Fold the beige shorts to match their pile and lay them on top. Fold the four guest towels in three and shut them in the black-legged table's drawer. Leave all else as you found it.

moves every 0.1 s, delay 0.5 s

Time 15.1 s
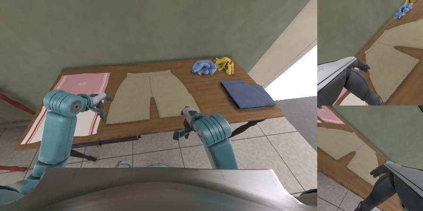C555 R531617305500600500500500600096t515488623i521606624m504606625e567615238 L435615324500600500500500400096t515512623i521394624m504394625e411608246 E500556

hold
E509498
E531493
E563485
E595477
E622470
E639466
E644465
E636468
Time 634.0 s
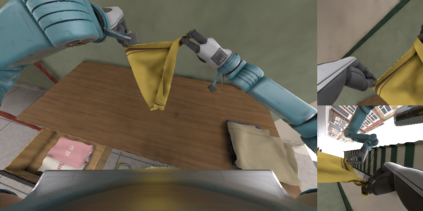C555 R524543348443495582440434455000t518541625i522553626m503544622e618574273 L473544347504587549502549413000t514456624i522450626m504454625e402539300 E500555

L499500500
hold
hold
hold
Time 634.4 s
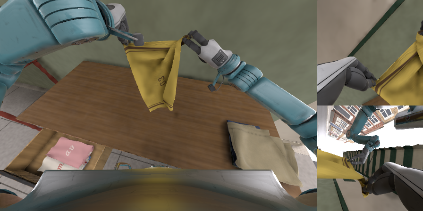C555 R524543348444492582440436453000t518542625i522553626m503544622e618575272 L473544347499587550501550413000t515456624i522450626m504454625e404538301 E500555

hold
hold
hold
hold
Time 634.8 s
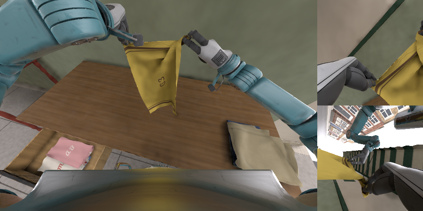C555 R524543348444492582440436453000t518542625i522553626m503544622e618575272 L473544347499587550501550413000t515456624i522450626m504454625e404538301 E500555

hold
hold
hold
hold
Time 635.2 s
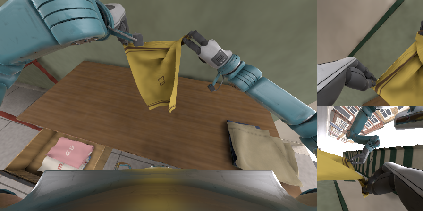C555 R524543348444492582440435453000t518542625i522553626m503544622e618575272 L473544347499587550501550413000t515456624i522450626m504454625e404538301 E500555

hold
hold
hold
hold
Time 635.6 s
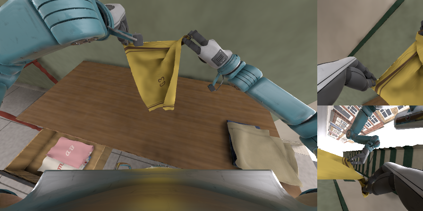C555 R524543348444492582440435453000t518542625i522553626m503544622e618575272 L473544347499587550501550413000t515456624i522450626m504454625e404538301 E500555

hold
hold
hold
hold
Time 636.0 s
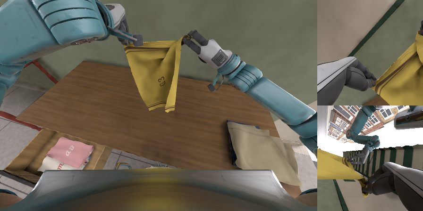C555 R524543348444492582440435453000t518542625i522553626m503544622e618575272 L473544347499587550501550413000t515456624i522450626m504454625e404538301 E500555

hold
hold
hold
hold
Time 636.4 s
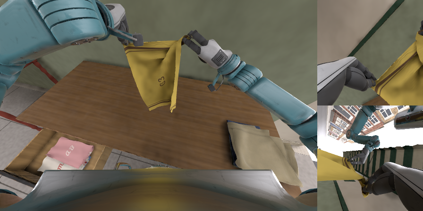C555 R524543348444492582440435453000t518542625i522553626m503544622e618575272 L473544347499587550501550413000t515456624i522450626m504454625e404538301 E500555

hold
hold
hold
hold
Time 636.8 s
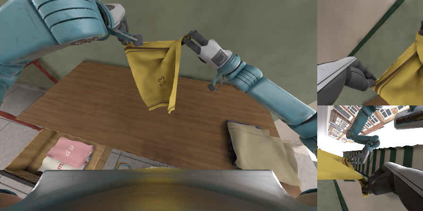C555 R524543348444492582440435453000t518542625i522553626m503544622e618575272 L473544347499587550501550413000t515456624i522450626m504454625e404538301 E500555

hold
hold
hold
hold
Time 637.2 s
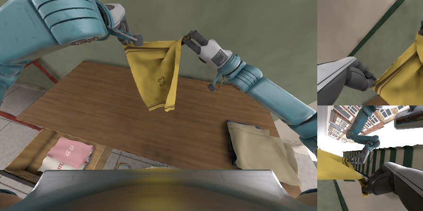C555 R524543348444492582440435453000t518542625i522553626m503544622e618575272 L473544347499587550501550413000t515456624i522450626m504454625e404538301 E500555

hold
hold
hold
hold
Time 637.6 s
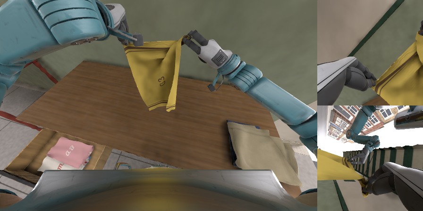C555 R524543348444492582440435453000t518542625i522553626m503544622e618575272 L473544347499587550501550413000t515456624i522450626m504454625e404538301 E500555

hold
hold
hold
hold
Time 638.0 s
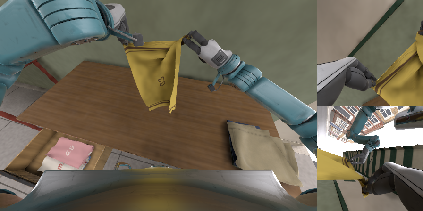C555 R524543348444492582440435453000t518542625i522553626m503544622e618575272 L473544347499587550501550413000t515456624i522450626m504454625e404538301 E500555

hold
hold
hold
B498499500
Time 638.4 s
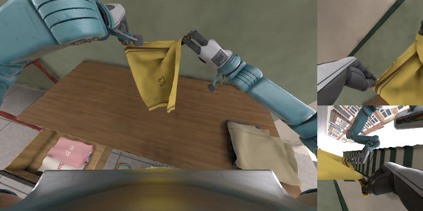C555 R524543348444492582440435453000t518542625i522553626m503544622e618575272 L473544347499587550501550413000t515456624i522450626m504454625e404538301 E500555

B491496500
B479491500
B466486500
B456482500
B449479500
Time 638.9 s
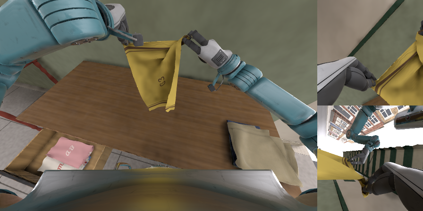C555 R524543348444492582440435453000t518542625i522553626m503544622e618575272 L473544347499587550501550413000t515456624i522450626m504454625e404538301 E500555

B444477501
B443476501
B445477500
B449479500
